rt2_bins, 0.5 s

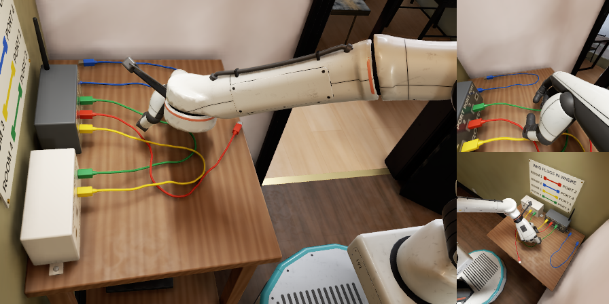R 607 -427 63, 42 -27 -87, -58 -82 -2, 17, tips 24 40 155, 24 94 157, 8 62 105, -14 57 94, -30 56 85. Base. Camera 673 212 717, -25 -60 -76, -96 21 16

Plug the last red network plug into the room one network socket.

0 75 131 123 128 127 55 223 128 128 128 128 128 128 128 128 128 128 128 128 128 128 128 128 128 128
